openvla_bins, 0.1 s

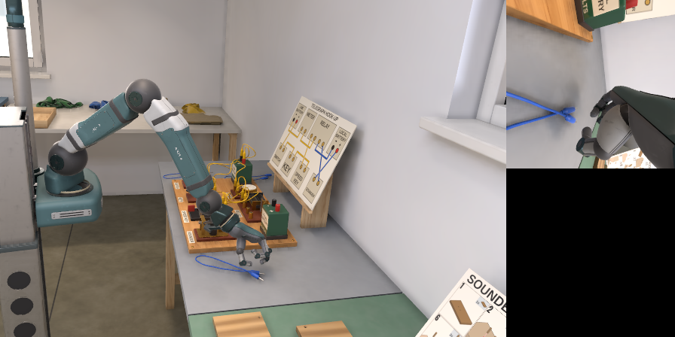R 11 289 1330, 20 95 -25, 92 -9 39, 13, tips 17 27 107, 17 67 108, 7 44 75. Base. Camera 755, 7 -94 -33

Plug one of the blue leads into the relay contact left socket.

127 137 131 128 128 128 41 128 128 128 128 128 128 128 128 128 128 128 128
